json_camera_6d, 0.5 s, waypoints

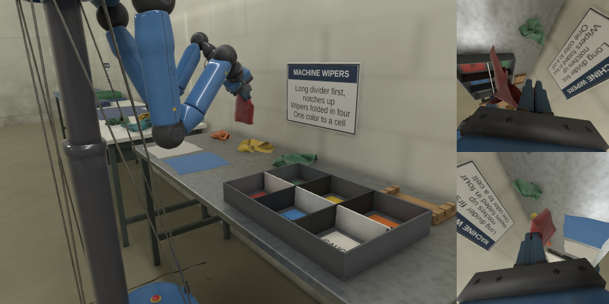R 69 -210 1260, 35 45 82, -70 71 -9, 3. L 39 -311 1405, 72 70 5, 62 -67 40, 7. Base. Camera 512, -5 -96 -29
{"right": {"position": [0.069, -0.210, 1.260], "rotation": [0.618, 0.546, -0.566, -0.703, 0.706, -0.086], "gripper": 0.003}, "left": {"position": [0.039, -0.311, 1.405], "rotation": [-0.310, 0.251, 0.917, 0.624, -0.674, 0.395], "gripper": 0.007}, "base": [0.000, 0.000, 0.000]}

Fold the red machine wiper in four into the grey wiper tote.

{"right": {"position": [0.069, -0.207, 1.259], "rotation": [0.615, 0.537, -0.577, -0.703, 0.705, -0.094], "gripper": 0.043}, "left": {"position": [0.038, -0.315, 1.408], "rotation": [-0.309, 0.265, 0.914, 0.620, -0.673, 0.404], "gripper": 0.000}, "base": [0.000, -0.001, 0.000]}
